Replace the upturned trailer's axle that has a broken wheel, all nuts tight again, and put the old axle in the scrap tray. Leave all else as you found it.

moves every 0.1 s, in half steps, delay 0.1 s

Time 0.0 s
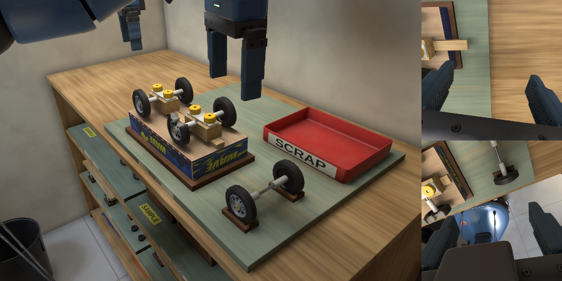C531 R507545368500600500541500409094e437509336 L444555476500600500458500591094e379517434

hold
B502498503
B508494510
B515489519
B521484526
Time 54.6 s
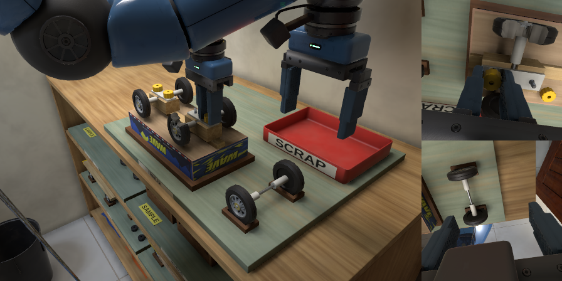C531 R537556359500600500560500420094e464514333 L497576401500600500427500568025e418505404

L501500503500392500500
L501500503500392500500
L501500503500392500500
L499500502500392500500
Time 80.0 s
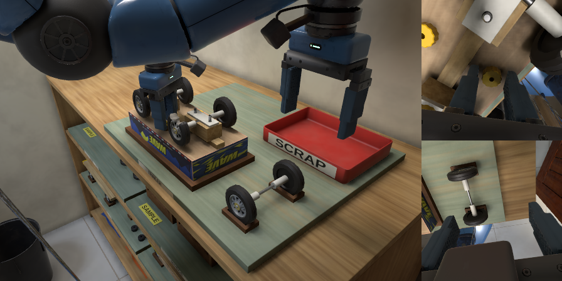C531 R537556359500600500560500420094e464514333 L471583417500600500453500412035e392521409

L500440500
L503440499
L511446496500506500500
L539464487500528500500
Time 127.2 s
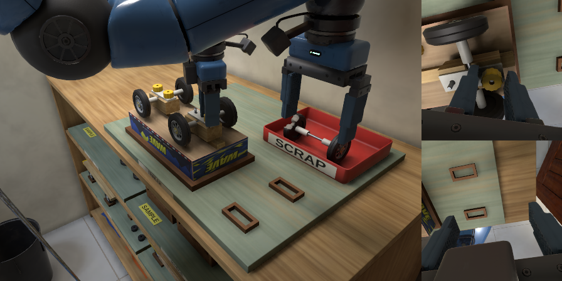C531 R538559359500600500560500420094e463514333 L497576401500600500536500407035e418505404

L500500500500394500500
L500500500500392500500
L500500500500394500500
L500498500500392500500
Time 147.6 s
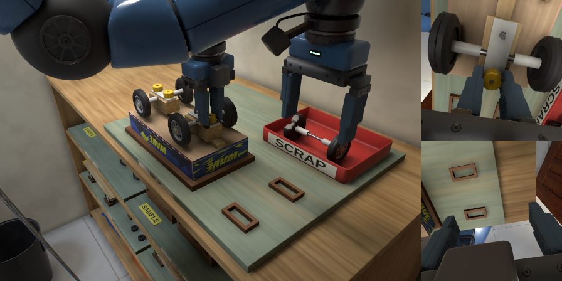C531 R538559359500600500560500420094e463514333 L497576401500600500578500562024e418505404

hold
L500500500500512500500
L500500500500526500500
L500500500500534500500
L500500500500536500500
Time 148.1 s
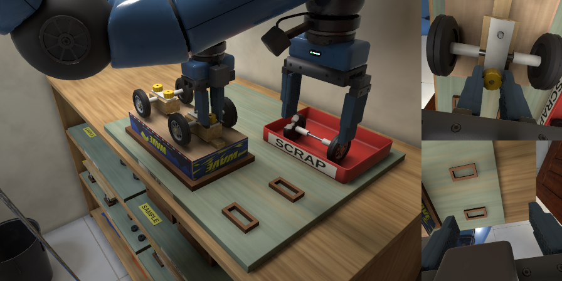C531 R538559359500600500560500420094e463514333 L497576401500600500585500553025e418505404

L499500502500536500500
L499500502500534500511
L500500500500520500500
hold
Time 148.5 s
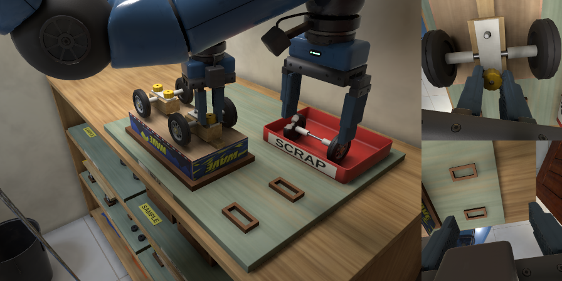C531 R538558359500600500560500420094e463514333 L497576401500600500595500531024e418504404

hold
hold
hold
hold
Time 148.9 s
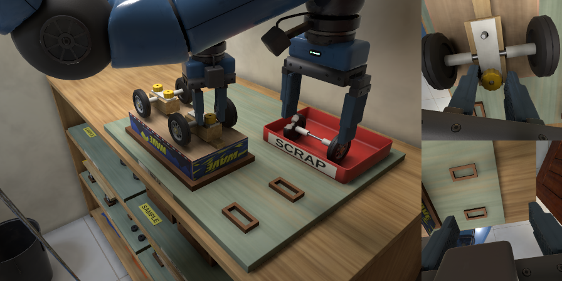C531 R538559359500600500560500420094e463514333 L497577401500600500595500530036e418504404

hold
L499476502503500499500
L497456505503496499500
L496460514500472500500
L492478523500446500500
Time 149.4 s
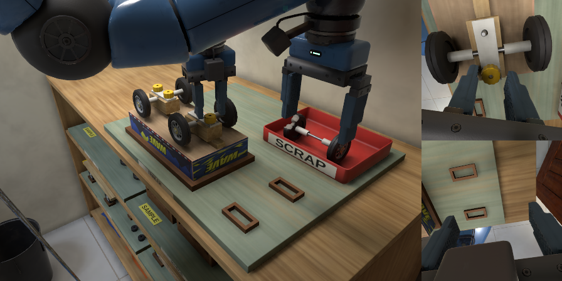C531 R538559359500600500560500420094e463514333 L497571402500600501594499534036e417506405

L491490533500422500500
L490496542500408500500
L488500545500402500500
L487500542500402500500
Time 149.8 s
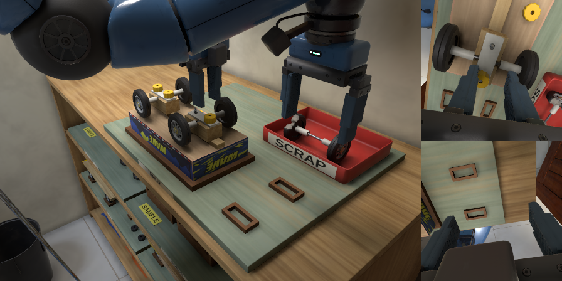C531 R538559359500600500560500420094e463514333 L495568410500600501557499582036e414508408

L489500543500402500500
L489498543500400500500
L488500545500400500500
L487500542501402498500
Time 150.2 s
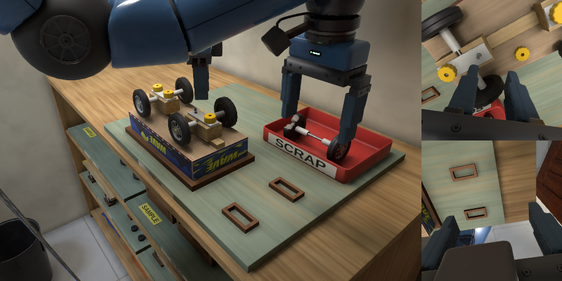C531 R538559359500600500560500420094e463514333 L492568419500600500485500599036e413509412

L488502541501402498500
L490508537500406500500
L493524530500428500500
L494540523500456500500
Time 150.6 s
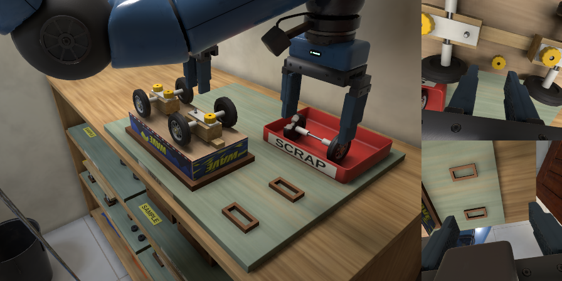C531 R538558359500600500560500420094e463514333 L490570428500600501424500565036e411510415

L497544512500480500500
L501538503
L500522500
hold
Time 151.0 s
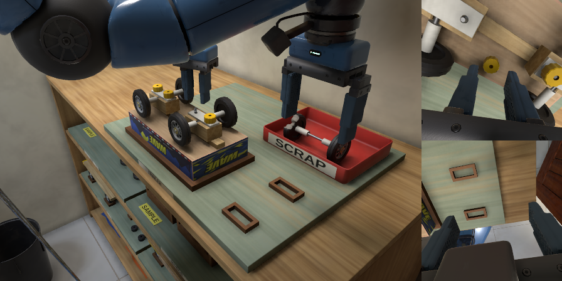C531 R538559359500600500560500420094e463514333 L489579431500600500416499554036e412509416

hold
hold
L500512500
L500524500
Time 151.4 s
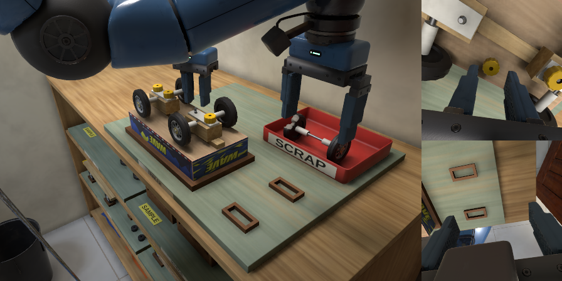C531 R538558359500600500560500420094e463514333 L489580431500600501416500554036e412509416

L500528500
L502528501
L503524499
L500520500
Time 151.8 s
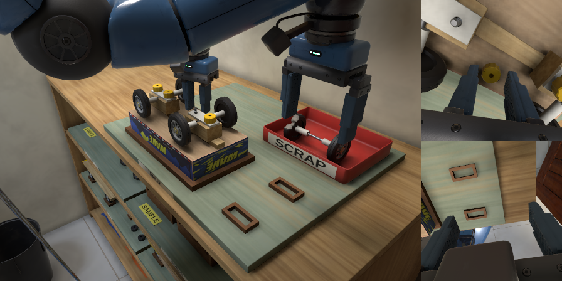C531 R538559359500600500560500420094e463514333 L489586431500600501416499554036e414508416

L500512500
L500504500
hold
L498500499500500500485
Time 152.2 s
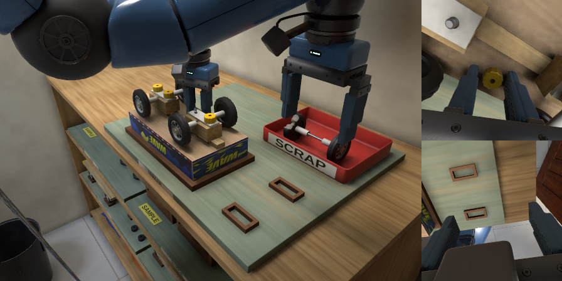C531 R538559359500600500560500420094e463514333 L490588431500600501416500554036e414507416

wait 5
L500500500500500500494
hold
hold
hold
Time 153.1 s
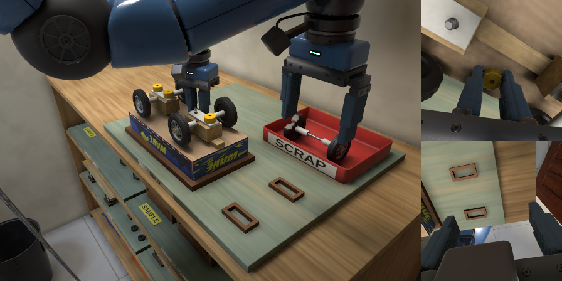C531 R538559359500600500560500420094e463514333 L490588430500600501416500554025e414507416

hold
hold
L500502500
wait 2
L500478500
L498452499
L498440499
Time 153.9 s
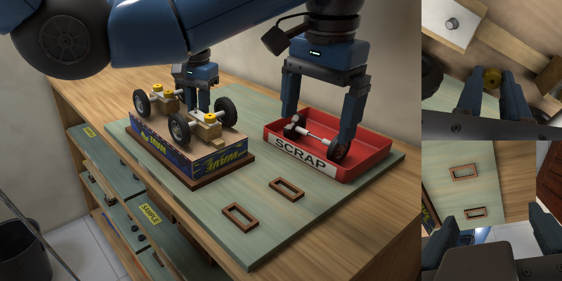C531 R538559359500600500560500420094e463514333 L490585431500600501416500554025e412509416

L498438499
L498442495500496500500
L500448491500486500500
L500466485500456500500
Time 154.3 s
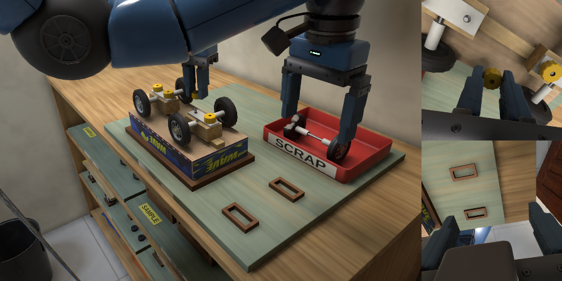C531 R538558359500600500560500420094e463514333 L489572430500600501414500552025e410510415

L499486478500424500500
L498496471500406500500
L499498469498398499500
L498500466498396499500
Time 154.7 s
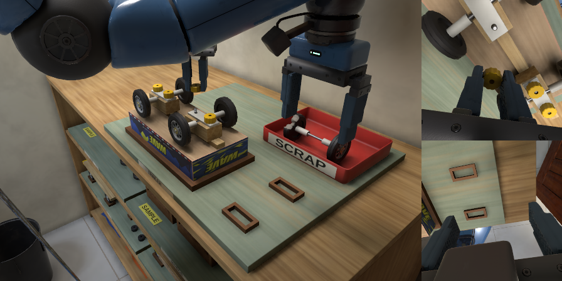C531 R538559359500600500560500420094e463514333 L489569425500600501400500495025e410511413

L496500465500396500500
L498500466500396500500
L500500467501398498500
L500502471501406498500
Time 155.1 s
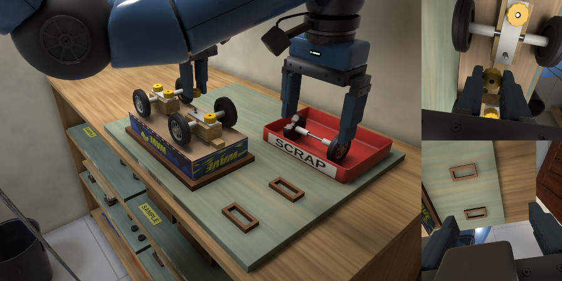C531 R538558359500600500560500420094e463514333 L489569417500600500433500426025e409511410

L499506478498422499500
L498512486498450499500
L498518490500476500500
L498512495
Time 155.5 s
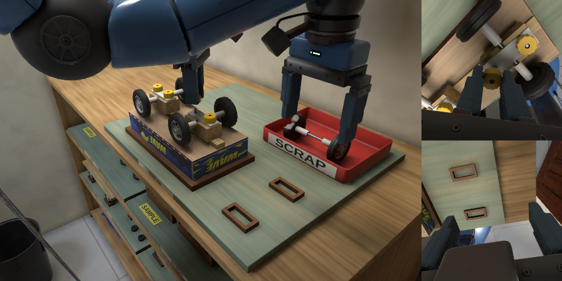C531 R538559359500600500560500420094e463514333 L489571413500600500476500403025e409512409

hold
hold
L500502500
L501506498
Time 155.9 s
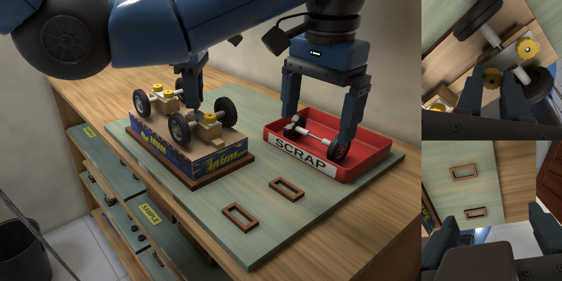C531 R538559359500600500560500420094e463514333 L489572412500600500478500403025e409512408

L501508498
L500510500
L500510500
L500510500
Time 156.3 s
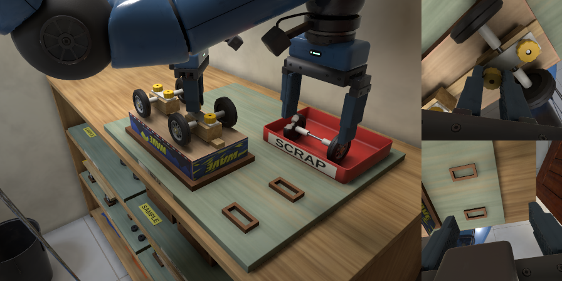C531 R538559359500600500560500420094e463514333 L489574412500600500478500403025e409511408

L500506500
hold
hold
L500502500500544500500
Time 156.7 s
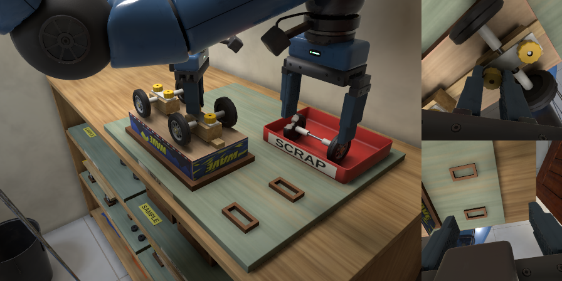C531 R538558359500600500560500420094e463514333 L489575412500600500478500403025e409511408

L500502500500590500500
L500502500500606500500
L500502500500608500500
L500502500500610500500
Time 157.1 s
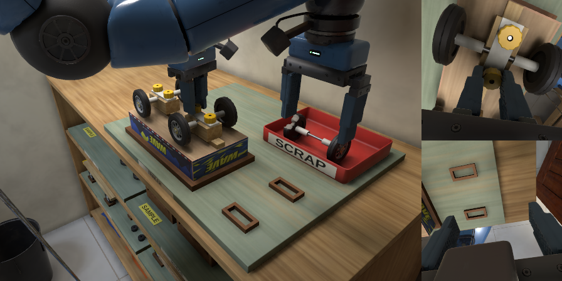C531 R538558359500600500560500420094e463514333 L489575412500600500418500443025e409511408

L500502500500610500500
L500502500502610501500
L498502499502608501500
L498502499500608500500
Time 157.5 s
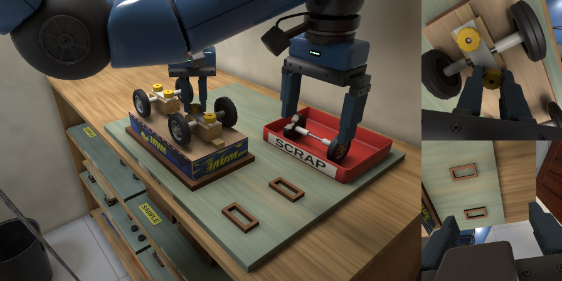C531 R538558359500600500560500420094e463514333 L489575412500600501402500521025e409512408

L498502499500610500500
L498502499500610500500
L498502499502608501500
L498502499502608501500
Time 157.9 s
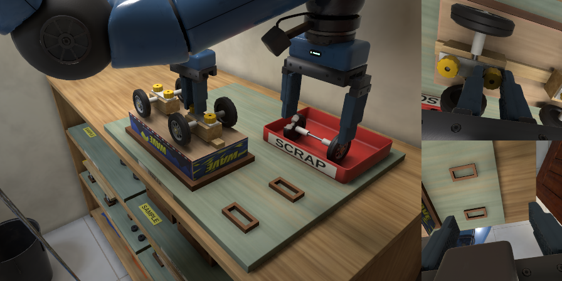C531 R538559359500600500560500420094e463514333 L489575412501600500449500586025e409512408

L498502499501608503500
L498502499501608503500
L498502499502608501500
L498502499502608501500
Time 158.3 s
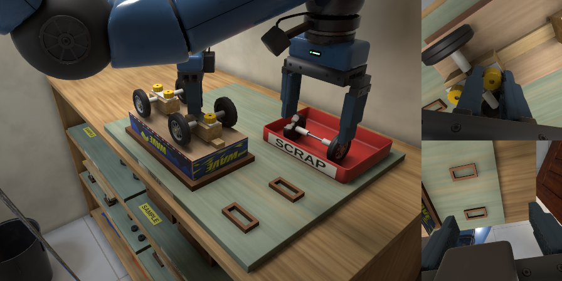C531 R538559359500600500560500420094e463514333 L489575412501600500528500596025e409512408

L498502499502610501500
L498502499502610501500
L498502499502608501500
L500502500502608501500
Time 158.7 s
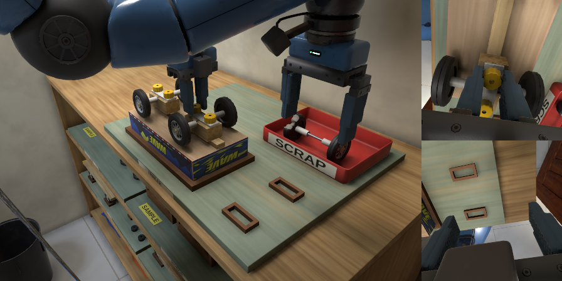C531 R538559359500600500560500420094e463514333 L489575412501600500590499544025e409512408

L500502500500608500500
L500502500500608500500
L500502500502608501500
L500502500502608501500
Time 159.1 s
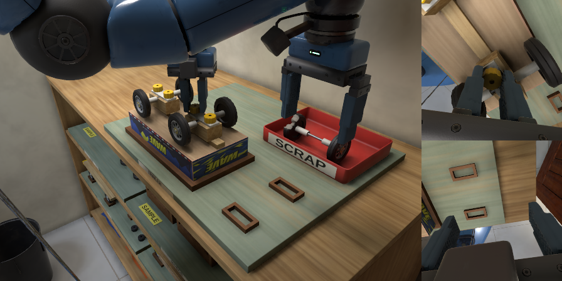C531 R538558359500600500560500420094e463514333 L489575412501600500593500464025e409512408

L500502500500608500500
L500502500500608500500
L500502500502600501510
L500502500502562501500
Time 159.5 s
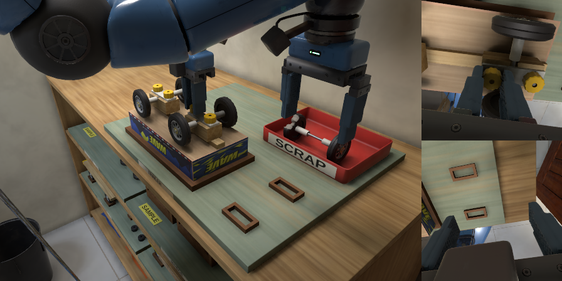C531 R538558359500600500560500420094e463514333 L489575412501600500539500408025e409512408

L500502500500522500500
hold
L500500500500492500500
L500498500500454500500
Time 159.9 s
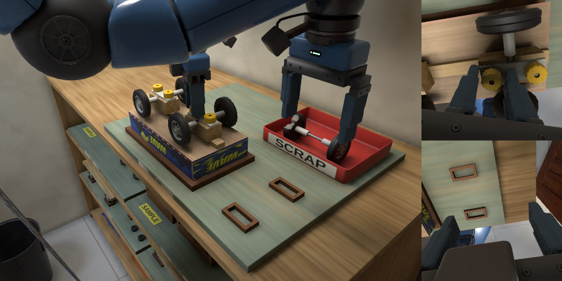C531 R538559359500600500560500420094e463514333 L489576412501600500532500405035e409512408

L498498499500414500500
L498500499500396500500
L500500500500392500500
L500498500500392500500
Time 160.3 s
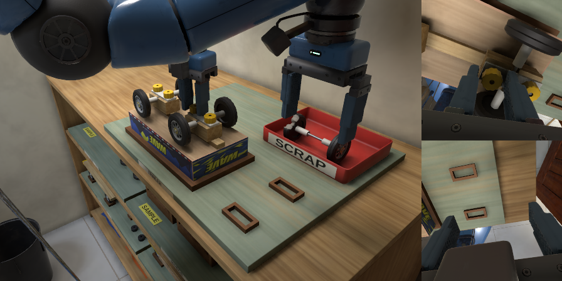C531 R538558359500600500560500420094e463514333 L489576412500600501587500451035e409511408

L500500500500392500500
L500500500500392500500
L500498500500392500500
L500498500500392500500
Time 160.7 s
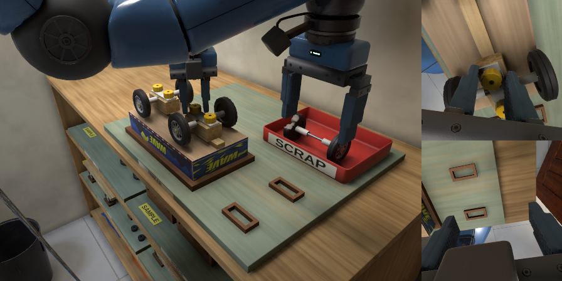C531 R538559359500600500560500420094e463514333 L489576412500600501595500531035e409511408

L500500500501392498500
L498500499501392498500
L498500499498392499500
L500500500498392499500
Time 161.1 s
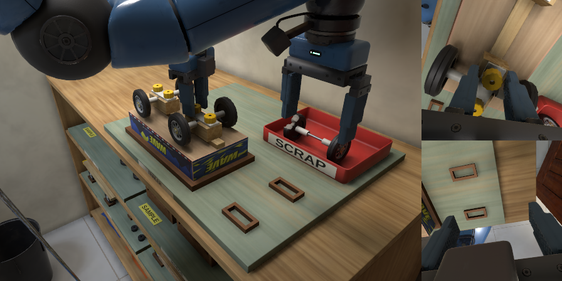C531 R538559359500600500560500420094e463514333 L489576412500600501542499591035e409512408

L499500502500392500500
L500498500500392500500
L500498500500392500500
L500500500500392500500
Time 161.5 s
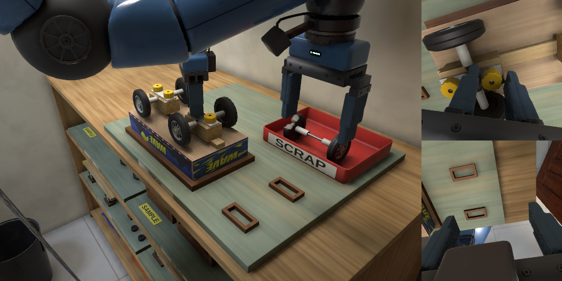C531 R538559359500600500560500420094e463514333 L489576412500600501462499593035e409511408

L498500499501392498500
L498500499499394497500
L500500500498394499500
L500498500500392500500
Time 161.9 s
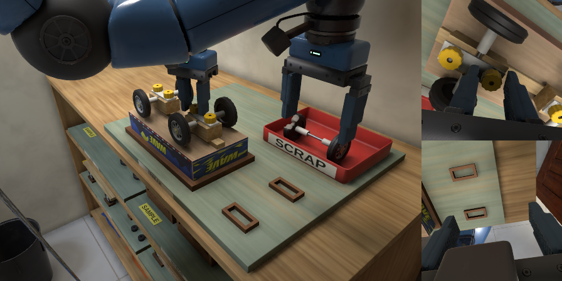C531 R538559359500600500560500420094e463514333 L489576412500600500407500536035e409511408

L500498500500392500500
L500500500500392500500
L500500500500392500500
L500500500501392498500
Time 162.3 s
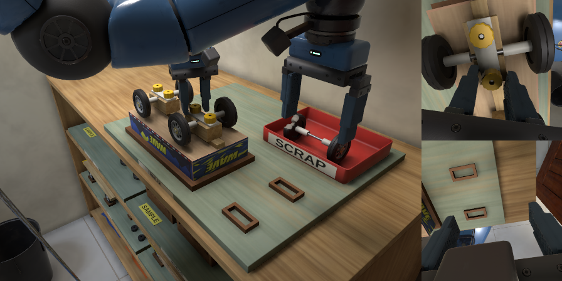C531 R538559359500600500560500420094e463514333 L489576412500600500410500455035e409511408

L498500499501392498500
L498500499498392499500
L500498500498400499500
L500498500500438500500
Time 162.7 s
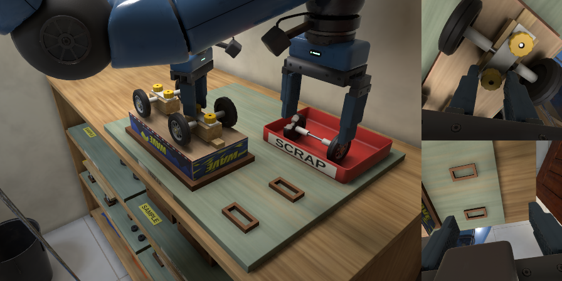C531 R538559359500600500560500420094e463514333 L489576412500600500470500405035e409511408

hold
L500500500
L500500500500500500486
hold
hold
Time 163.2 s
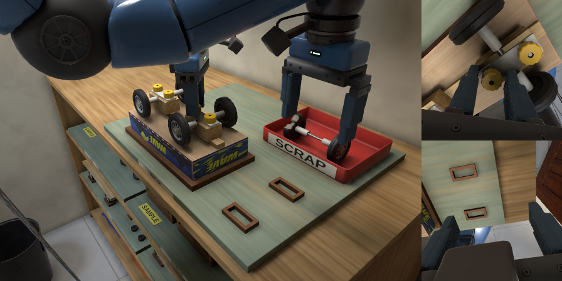C531 R538559359500600500560500420094e463514333 L489576412500600500479500402035e409511408

hold
hold
hold
L500500500500500500493
L500500500500500500504
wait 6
L498500499500546500500
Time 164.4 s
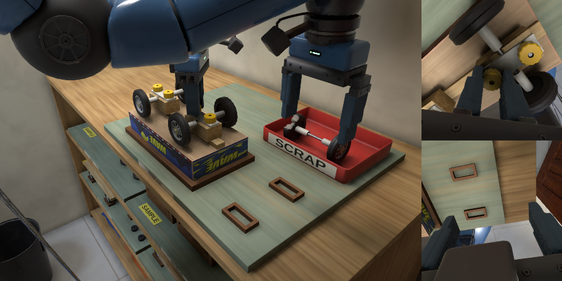C531 R538559359500600500560500420094e463514333 L489576412500600500479500402025e409511408

L498500499500592500500
L500500500500606500500
L500500500500608500500
L500500500500608500500
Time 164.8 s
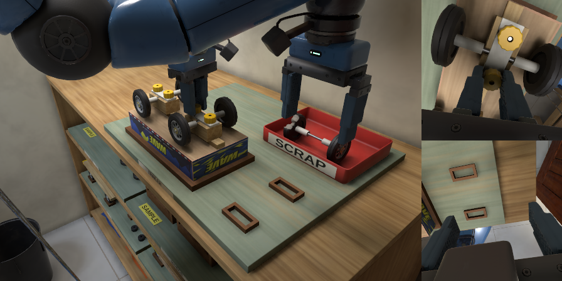C531 R538559359500600500560500420094e463514333 L489576412500600500418500443025e409511408

L500500500500608500500
L500500500500608500500
L500500500502608501500
L500500500502608501500
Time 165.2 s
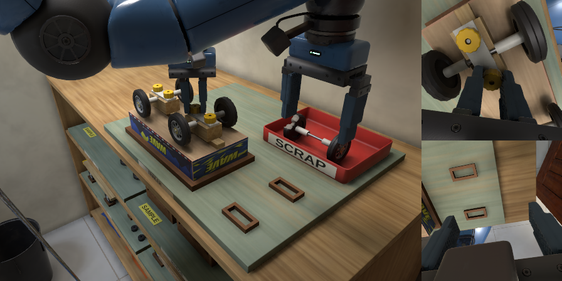C531 R538559359500600500560500420094e463514333 L489576412500600500402500522025e409511408

L500500500500608500500
L500500500500608500500
L500500500502608501500
L500500500502608501500
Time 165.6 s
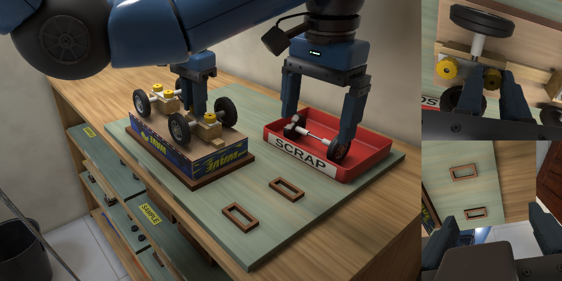C531 R538559359500600500560500420094e463514333 L489576412500600500449500586025e409512408

L500500500500608500500
L500500500502608501500
L500500500502608501500
L500500500502608501500
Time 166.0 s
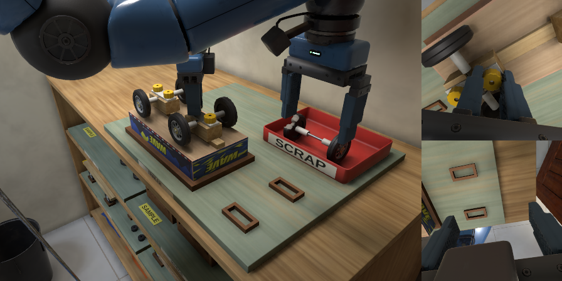C531 R538558359500600500560500420094e463514333 L489576412500600500529500596025e409511408

L500500500502608501500
L500500500500608500500
L500500500500608500500
L500500500502608501500
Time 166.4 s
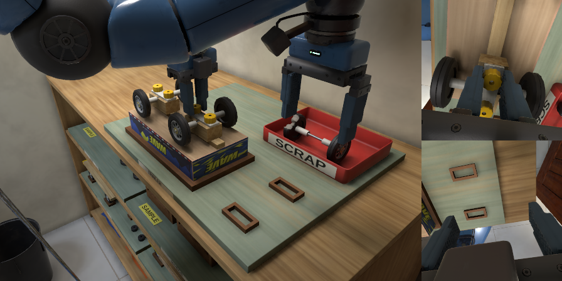C531 R538559359500600500560500420094e463514333 L489576412500600500590500544025e409511408

L500500500502608501500
L500500500500608500500
L500500500500608500500
L500500500502608501500
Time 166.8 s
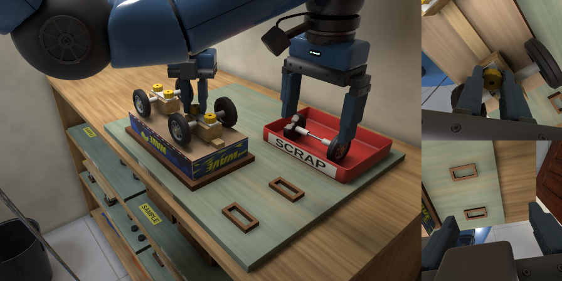C531 R538559359500600500560500420094e463514333 L489576412500600500593500464025e409511408

L498500499502608501500
L498500499500608500500
L498500499500600500510
L498500499502562501500
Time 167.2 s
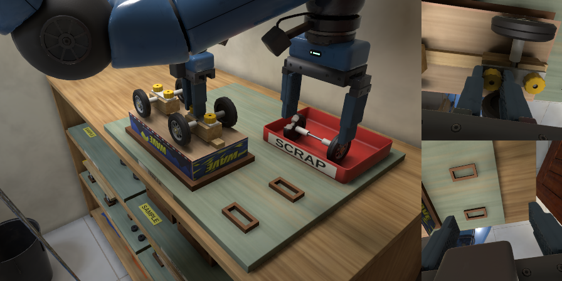C531 R538559359500600500560500420094e463514333 L489576412501600500539500408025e409512408

hold
L500498500500504500500
L500498500
hold
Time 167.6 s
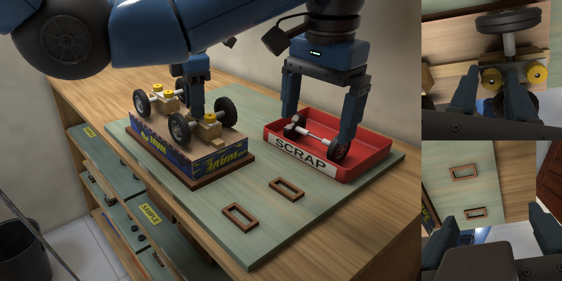C531 R538559359500600500560500420094e463514333 L489576412501600500529500404035e409512408

L500500500500492500500
L500500500500454500500
L500500500500412500500
L500498500500396500500
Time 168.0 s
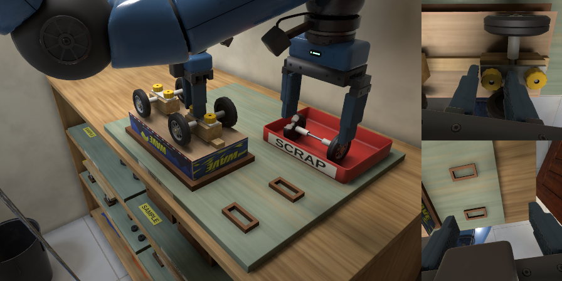C531 R538559359500600500560500420094e463514333 L489576412500600501560500420035e409512408

L500498500500392500500
L498500499500392500500
L498500499498392499500
L500500500498392499500
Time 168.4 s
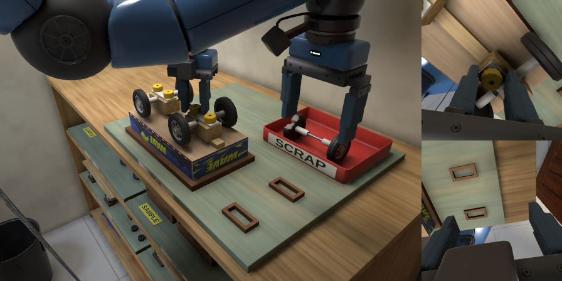C531 R538559359500600500560500420094e463514333 L489576412500600500599500489035e409512408

L499500502500392500500
L500498500500392500500
L500498500500392500500
L500500500500392500500
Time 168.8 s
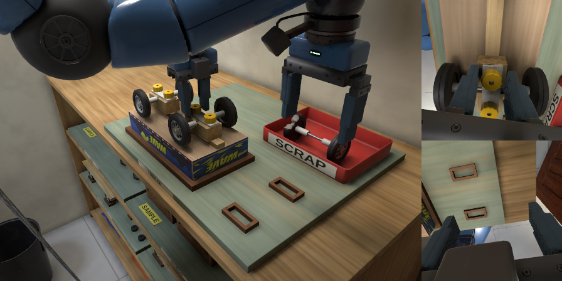C531 R538559359500600500560500420094e463514333 L489576412500600500575500566035e409511408

L498500499500392500500
L498500499500394500500
L500500500500394500500
L500498500501392498500
